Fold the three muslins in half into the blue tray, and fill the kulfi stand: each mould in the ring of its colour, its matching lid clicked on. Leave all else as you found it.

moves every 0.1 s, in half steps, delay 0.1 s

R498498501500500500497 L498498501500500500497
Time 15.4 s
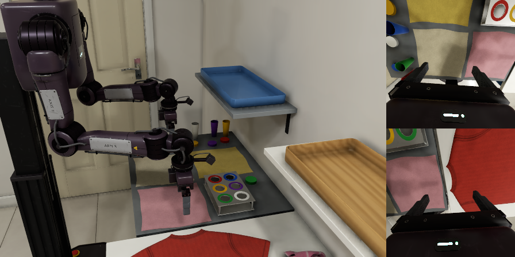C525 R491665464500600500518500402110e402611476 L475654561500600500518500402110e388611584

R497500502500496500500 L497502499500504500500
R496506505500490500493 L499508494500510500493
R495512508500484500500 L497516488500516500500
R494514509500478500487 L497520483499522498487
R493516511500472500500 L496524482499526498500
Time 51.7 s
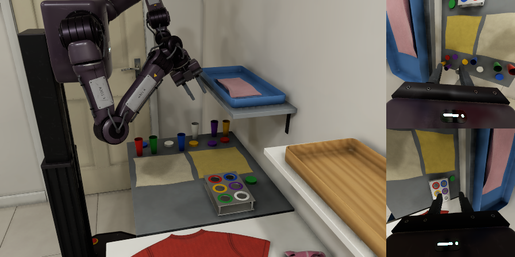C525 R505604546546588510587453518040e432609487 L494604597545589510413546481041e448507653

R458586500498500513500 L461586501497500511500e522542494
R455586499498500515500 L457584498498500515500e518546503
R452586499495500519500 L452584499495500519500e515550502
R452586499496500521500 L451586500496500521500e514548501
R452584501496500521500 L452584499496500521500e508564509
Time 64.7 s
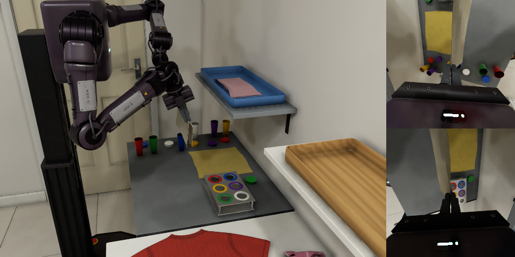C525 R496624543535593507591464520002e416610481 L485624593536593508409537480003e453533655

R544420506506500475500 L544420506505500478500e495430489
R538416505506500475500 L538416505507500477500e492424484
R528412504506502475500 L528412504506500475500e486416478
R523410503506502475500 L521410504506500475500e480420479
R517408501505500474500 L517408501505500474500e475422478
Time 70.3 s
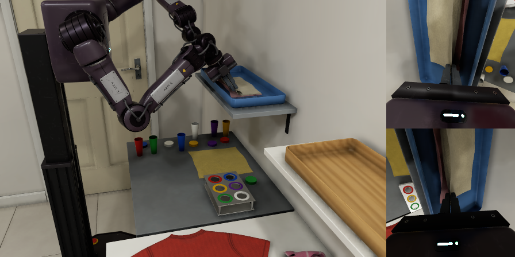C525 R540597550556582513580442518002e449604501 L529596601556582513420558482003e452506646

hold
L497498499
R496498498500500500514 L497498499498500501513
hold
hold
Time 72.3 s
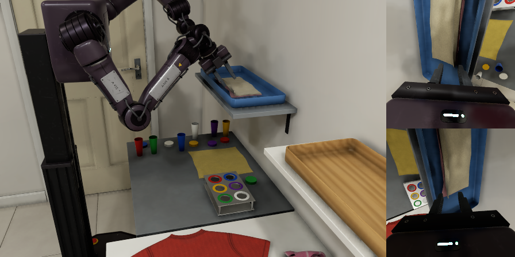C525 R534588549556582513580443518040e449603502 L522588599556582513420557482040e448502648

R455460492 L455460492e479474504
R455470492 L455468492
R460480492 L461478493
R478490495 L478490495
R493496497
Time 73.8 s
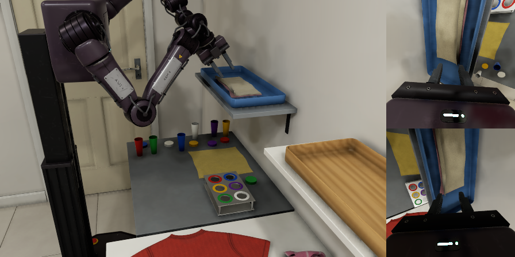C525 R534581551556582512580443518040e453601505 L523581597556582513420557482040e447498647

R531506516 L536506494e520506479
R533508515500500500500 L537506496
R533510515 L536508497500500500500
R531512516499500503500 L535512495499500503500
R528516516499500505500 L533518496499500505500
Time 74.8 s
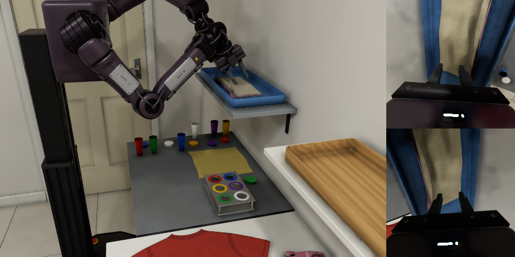C525 R547592559549586511584450519040e459596510 L539591595549586512416550481040e456505639

R471520494499500505500 L468520494499500505500e502504499
R473514493 L472512496499500503500
R478508495 L479506496
R486504497 L488504496
L493502497
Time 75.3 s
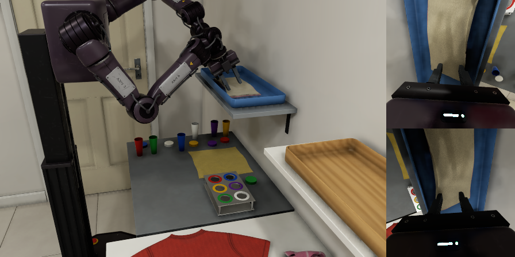C525 R541596558546588510586453519040e455599509 L533596594546588511414547480040e456506640

R497500499
hold
hold
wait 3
R496498498 L496498500
hold
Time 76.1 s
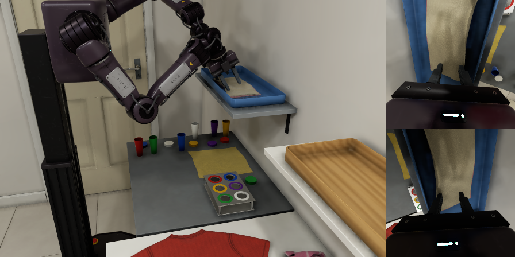C525 R540596558546588510586453519040e455600508 L532596594546588511414547480040e456506640

L497498499
hold
hold
R497482499 L497482499
R493464497501500497500 L493464500500500496500
R482448494501500490500 L481448500501500490500
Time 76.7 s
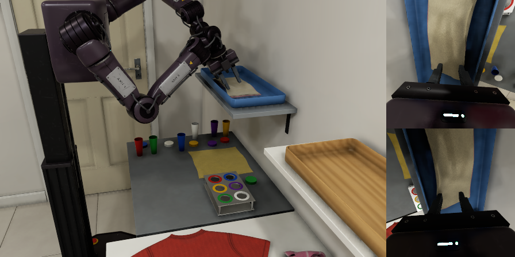C525 R540594558546588510586453519040e455599509 L532594594546588511414548480040e456506640

R467442488503500486500 L465442500503500486500
R446448481504502484500 L444448501505502485500e468468520
R430462477502502485500 L427462503505502485500e464472525
R422482475503502486500 L418482503503500486500e469484526
R420500476503502489500 L416498505503500489500e477492524
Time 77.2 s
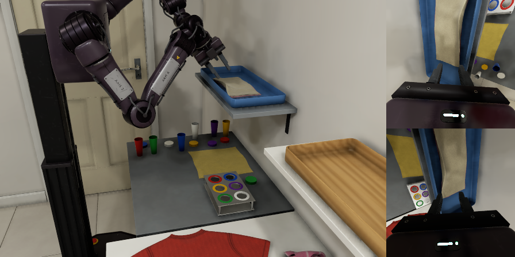C525 R527581553558581512579441517040e453602503 L519581595558581513421559483040e447498646

R424512479502500492500 L416510509502500492500e481496519
R429520483501500495500 L420520511501500495500e485498514
R437542489498500501500 L430542512500500500500
R449564496498500508500 L446562515498500508500
R463578501498500515500 L460578515498500515500
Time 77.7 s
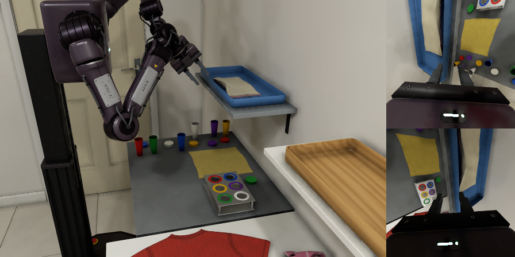C525 R510586549562577513576437516040e441606487 L499586597562577513425564484040e442497651

R474582504497500518500 L471582513497500518500
R481574507496500516500 L480574510496500516500e513536511
R485560507497500514500 L487560506497500514500
R490540504497500511500 L490540504497500511500
R493526500498500508500 L492526502500500507500
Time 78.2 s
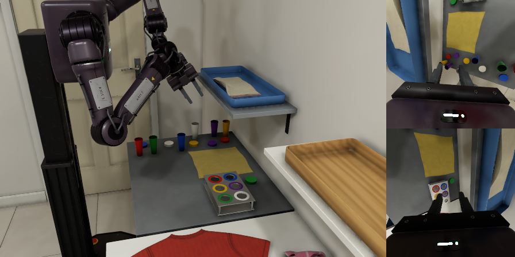C525 R503608551550586510584449518040e432608482 L492608601549586511416551482040e446507654

R496512500 L496512500499500503500
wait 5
L499498498
hold
hold
hold
R497518499 L496518498
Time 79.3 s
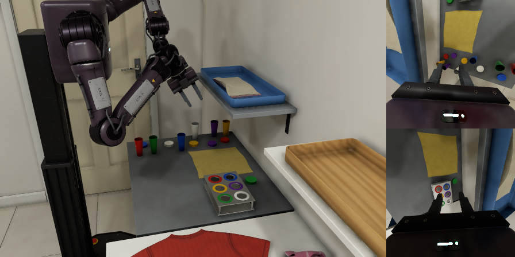C525 R503610551547588509586452518040e431609483 L492610601548587510415549481040e447509655

R496540500 L495540499
R495562499501500502500 L496560500501500502500
R496576500 L496576500499500503500e521564504
R496588500499498503500 L496588500499500503500e514590515
R497594502 L495594503499500503500e508592514
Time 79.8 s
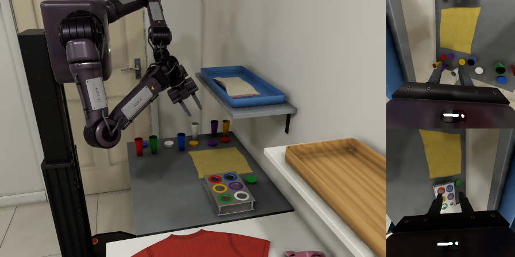C525 R502623551547588510586452518040e428608477 L492623601546588510414548481040e451519655

R495598503499500503500 L497596502499500503500e502588508
R497596502499500503500 L497596502499500503500e499584510
R497596502500500504500 L497596502498500504500e489582509
R499598503500500504500 L499598503498500504500e495570499
R502598503499500505500 L504596502498500504500e495568489
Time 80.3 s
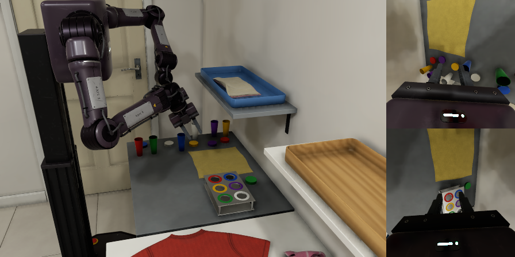C525 R502650552544590509588455519040e428606471 L491650602543590510412544481040e451543657

R505592504499500505500 L507592503499502505500e494564487
R505580504499500505500 L505582504
R504564502500500504500 L505564501498500504500
R501546502e496508524 L502544499
R500528500499500503500e497506518 L500526500e498520492
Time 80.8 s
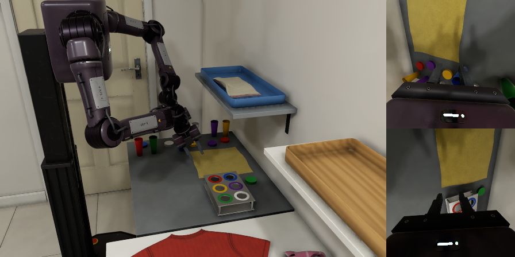C525 R504674553539592508590460519040e430607476 L493674603539592509410540481040e451558653

R499512498 L499512498e496514498
L498502501500500500500
hold
L499498498
hold
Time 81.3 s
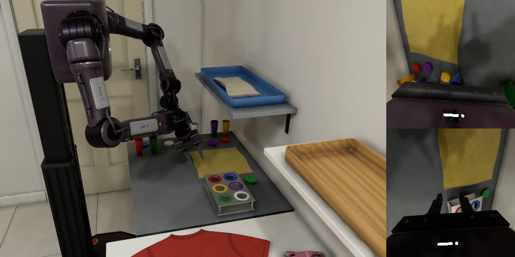C525 R504678553538592508590461519040e430608478 L493678603538592509410539481040e450561653

hold
Le490512506
L498498497e467534518
Le449548524
Le445550522
Le447550516
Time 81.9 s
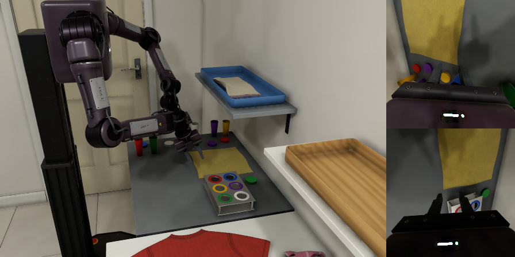C525 R504678553538592508590461519040e430608478 L493678603538592508410539481040e444567656

Le448548511
Le447546505
Le446544500
Le449544496
Le450544491
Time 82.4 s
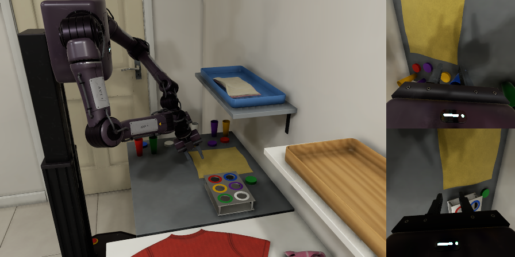C525 R504678553538592508590461519040e430608478 L493678603538592509410539481040e429580659

Le448542487
Le450540484
Le451540478
Le451540474
Le452538471
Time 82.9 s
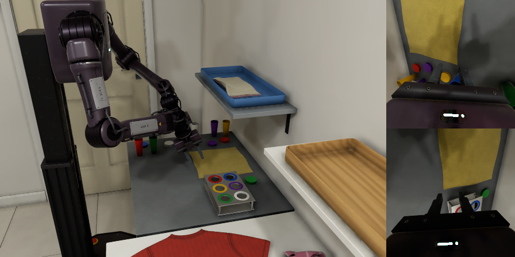C525 R504678553538592507590461519040e430608478 L493678603538592509410539480040e414591655

L499498498e454536467
Le455532464
Le456530459
Le459530457
Le463528455
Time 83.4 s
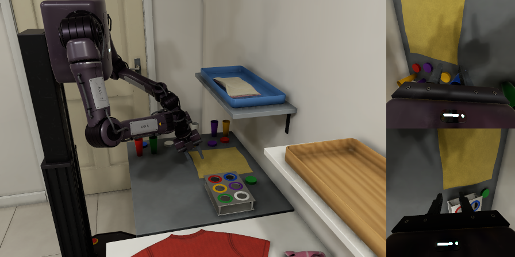C525 R504678553538592507590461519040e430608478 L493678603538592508410539480040e401600646

Le465526451
Le476516461
hold
hold
hold
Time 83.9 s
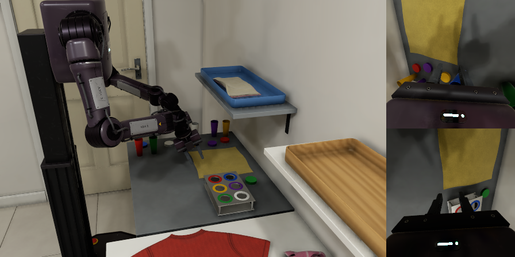C525 R504678553538592508590461519040e430608478 L493678603538592508410539480040e393606636

hold
hold
R497498499
Re500508500 Le499510498
hold
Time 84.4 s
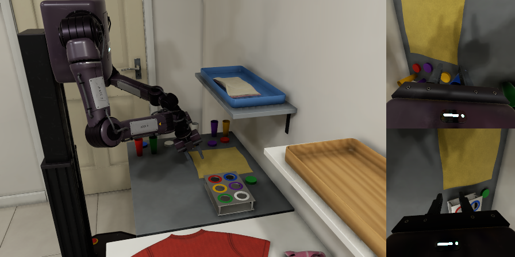C525 R504678553538592508590461519040e430608478 L493678603538592509410539480040e393605637

R499498498e497520499 L499496498e498520497
Re497526499 Le496526498
R497498499e496530498 Le495530496
Re497530499 Le494532494
Re496534500 Le495536491
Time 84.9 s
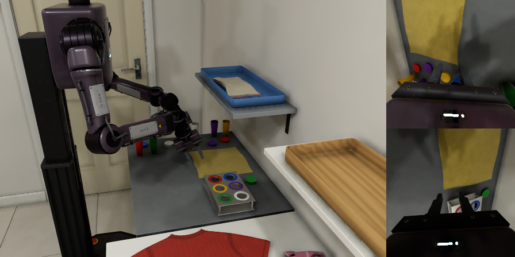C525 R504678553538592508590461519040e429613477 L493677603538592508410539480040e392611636

Re496538500 Le495540491
Re495540503 Le494544490
Re495542503 Le494546487
Re496542505 Le495546484
Re494542506 Le496546482
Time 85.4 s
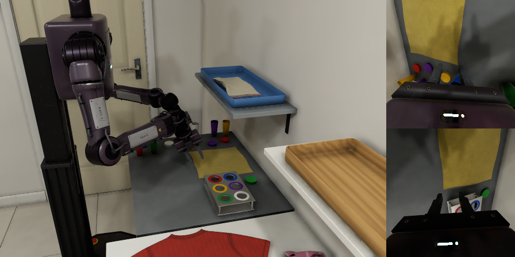C525 R504678553538592508590461519040e428624477 L493677603538592509410539481040e390622634

Re495542508 Le497546480
Re496542509 Le498546478
Re496542509 Le500548477
Re497544511 Le500548474
Re497544511 Le502548473
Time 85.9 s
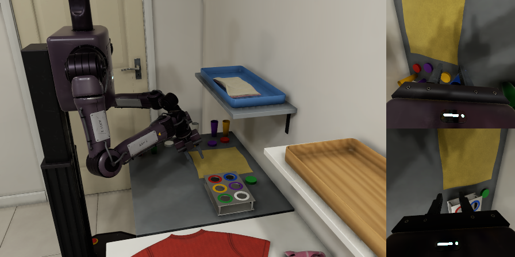C525 R504677553538592508590461519040e426635479 L494677603538592509410539480040e388634629

Re498544513 Le504548472
Re498542513 Le505546474
Re500534512 L497500499e504538476
R500500500e501526509 Le506528482
Re501520509 Le504520488
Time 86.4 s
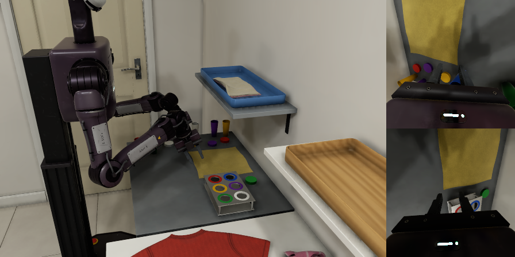C525 R504677553538592508590461519040e426646482 L493677603538592508410539480040e388647622

hold
R497500499e500510504 L499500498e503510493
hold
hold
hold
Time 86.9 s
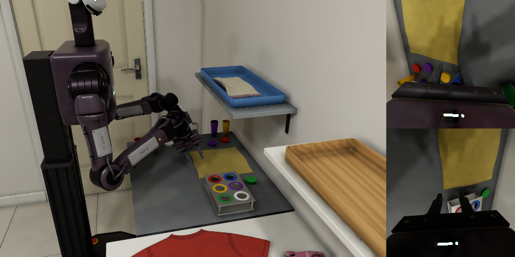C525 R504678553538592508590461519040e426650483 L493677603538592509410539480040e389650620

hold
R508504502501500502500 L508504502499500503500
R519508505500500504500 L518510506499500505500
R530514507498500508500 L530516507498500508500
R537518508497498511500 L538518509497500511500
R541522510497498514500 L542520512497500514500
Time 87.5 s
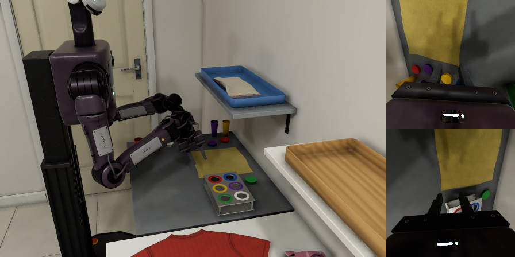C525 R508680554535594507592465519040e427650488 L497680604534594508409535480040e394651616

R544522511497500514500 L544522511497500514500
R547522511497500514500 L544524511497500514500
R546524510498500515500 L544524511498502515500
R544524511498500515500 L546524510498502515500
R544524511498502515500 L546524510498500515500
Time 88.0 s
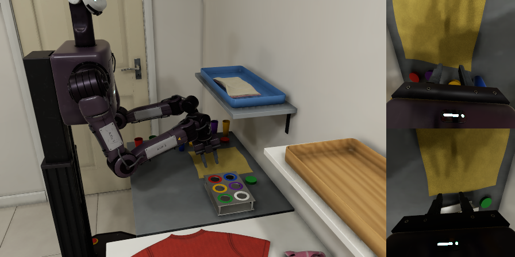C525 R521686557521598505595479521040e436649504 L510686607521598504404521480040e411650609

R545524508496502516500 L544524511496500516500
R542524507496500516500 L542522512496500516500
R535520507497500514500 L536520509498502515500
R526516505497502511500 L529516506498500513500
R516510504498502508500 L518510503498500508500
